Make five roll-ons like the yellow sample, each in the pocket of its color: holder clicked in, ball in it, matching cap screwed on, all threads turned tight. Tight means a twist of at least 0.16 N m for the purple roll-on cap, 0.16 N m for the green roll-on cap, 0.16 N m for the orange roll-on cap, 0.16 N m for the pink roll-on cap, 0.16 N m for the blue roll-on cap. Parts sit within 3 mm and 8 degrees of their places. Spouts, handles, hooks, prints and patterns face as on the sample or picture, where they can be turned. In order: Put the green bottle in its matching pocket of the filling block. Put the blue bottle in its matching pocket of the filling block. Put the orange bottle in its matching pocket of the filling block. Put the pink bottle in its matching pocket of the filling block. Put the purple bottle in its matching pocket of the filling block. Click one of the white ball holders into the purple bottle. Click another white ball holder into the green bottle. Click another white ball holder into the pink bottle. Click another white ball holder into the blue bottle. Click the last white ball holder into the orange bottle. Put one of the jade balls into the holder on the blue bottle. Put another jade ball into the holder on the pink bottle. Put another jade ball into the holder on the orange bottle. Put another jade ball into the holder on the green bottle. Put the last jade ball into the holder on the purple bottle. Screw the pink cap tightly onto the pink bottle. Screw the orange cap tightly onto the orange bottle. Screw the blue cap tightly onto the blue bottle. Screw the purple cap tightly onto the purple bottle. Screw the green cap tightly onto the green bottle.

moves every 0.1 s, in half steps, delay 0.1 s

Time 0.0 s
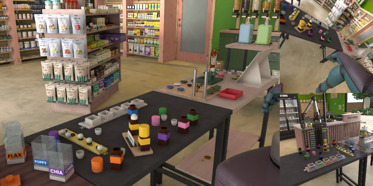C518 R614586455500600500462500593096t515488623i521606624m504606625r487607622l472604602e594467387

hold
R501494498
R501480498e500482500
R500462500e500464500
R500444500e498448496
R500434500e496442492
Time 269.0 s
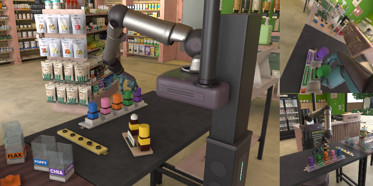C518 R483620623500600500586500551045t516516624i524576625m505577625r490543556l478542552e480510542

R498498496501352498500
R498498496500352500500r500500504l500500503
R500498497500352500500r500500502l500500502
R498498496500352503500r500500502e559462582
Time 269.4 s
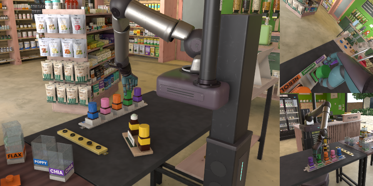C518 R483619623501600500522500598050t515514624i524579625m506579625r490541563l479540557e484500540

R498496496500352503500t500501500
R498498493499352502500r500500502l501500501e573488604
R499496494499354502500
R502498494499354502500e557524591
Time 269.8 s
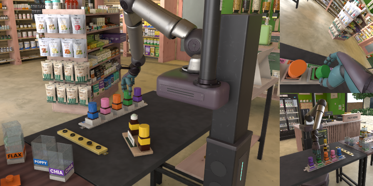C518 R482619623501600501444500583049t515515624i524579625m506579625r490541565l478540559e493495553

R505498494499354502500
R508500494497352500500l500499500
R508498496497352500500
R510498498497352500500
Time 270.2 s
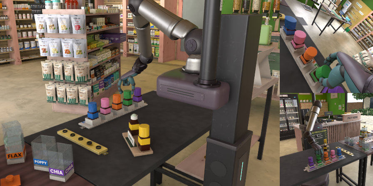C518 R481619623500600501402500517049t515515624i524579625m506579625r490541566l479539559e501499566

R510498498498354499500
R510500498498354499500
R508500499498354499500
R508500499498362499500
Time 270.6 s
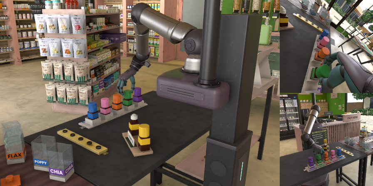C518 R482619623500600501420500440049t515515624i524579625m506579625r490541566l479539559e503511574

R506498499498400499500
R504498498498444499500
hold
R501498498
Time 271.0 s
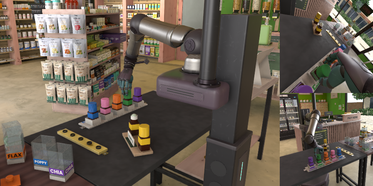C518 R483619623500600500469500405049t515515624i524579625m506579625r490541566l479539559e501522577

hold
hold
Rt500505500i500495500m500495500
R500500497500504500500
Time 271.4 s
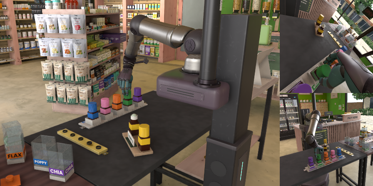C518 R483619623500600500472500404049t515515624i524579625m506579625r490541566l479539559e501523577

R500500497500510500500t500505500i500495500m500495500
R501500498500522500500t500504500i500495500m500495500
R501498498502558501500t500504500
R501498498502596501500t500503499i500498499m500498499
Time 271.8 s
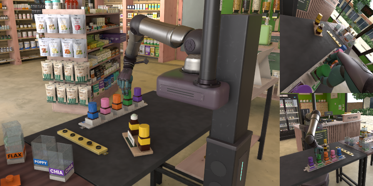C518 R482619622500600500469500405039t515519625i524574625m506574625r490541566l479539559e501522577

R501498498500624500500t501510498i499496499m500496498r500500497l500501498
R501498498500636500500t501517496i499493498m500493497l501500497
R501498498500642500500t502518496i499492499m499492498r500500497l501501497
R501498498500642500500t502518496i499491498m499491497r500500497l501501497
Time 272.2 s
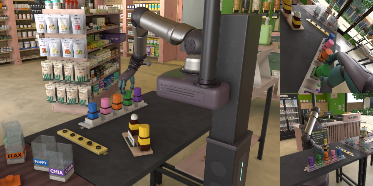C518 R482620623500600500420500439036t515521624i524572625m507572625r490541564l479539558e502512574

R504498498500644500500r500500497
R503498500502642501500r500500497l500500498
R504498498502644501500t502518496r500500497l500500498
R504498498500642500500
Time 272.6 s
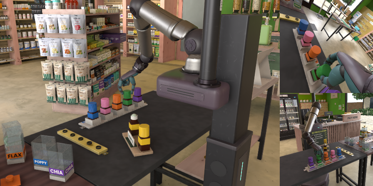C518 R482620623500600500401500515035t515522624i524571625m506571625r490541561l479540555e501500567

R505500497500642500500m500491498r500501497l500501498e447474416
R505500497500642500500
R504500495500644500500
R503498497500644500500r500501498l500501499
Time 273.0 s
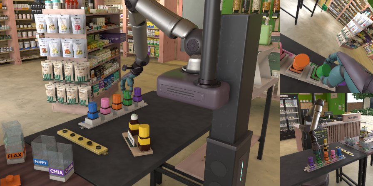C518 R482620623500600500434500575035t515522624i524571625m506571625r490541558l479541553e495494556

R501500496500642500500
R500500497503642500500e437556420
R498500496503642500500
R497498497501642498500
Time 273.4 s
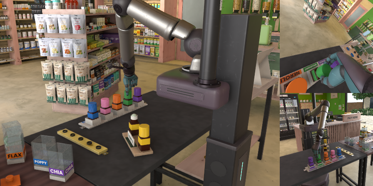C518 R483620623500600499508501600035t515522624i524571625m506571625r490542556l478542551e484499540

R497500497501642498500
R498500499500642500500
R498500499500642500500
R498498499498634499500
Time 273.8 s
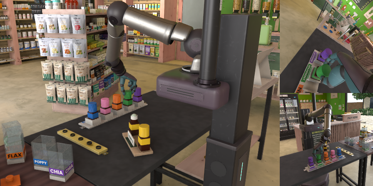C518 R483620623499600501583500556035t515521624i524571625m506571625r490542556l478542551e480510540

R498498499498598499500
hold
hold
hold
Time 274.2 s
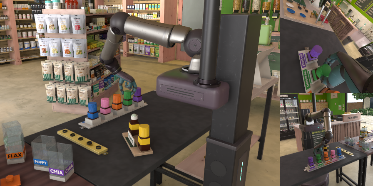C518 R482620622500600500600500499035t515521624i524571625m506571625r490542556l478542551e481519550

hold
hold
hold
hold
